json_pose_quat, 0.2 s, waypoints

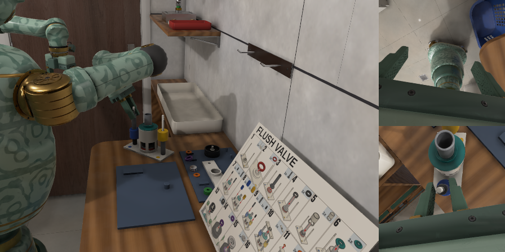R 493 -148 133, 9 -48 -87, -98 -18 0, 25. L 456 162 201, 0 0 -100, 0 -100 0, 110. Base. Camera -426 -845 594, 82 41 -40, 46 -89 3
{"right": {"position": [0.493, -0.148, 0.133], "rotation": [0.162, 0.744, -0.618, 0.197], "gripper": 0.025}, "left": {"position": [0.456, 0.162, 0.201], "rotation": [0.000, -1.000, 0.000, 0.001], "gripper": 0.110}, "base": [0.000, 0.000, 0.000]}

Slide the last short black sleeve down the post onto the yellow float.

{"right": {"position": [0.492, -0.147, 0.147], "rotation": [0.162, 0.744, -0.618, 0.198]}}
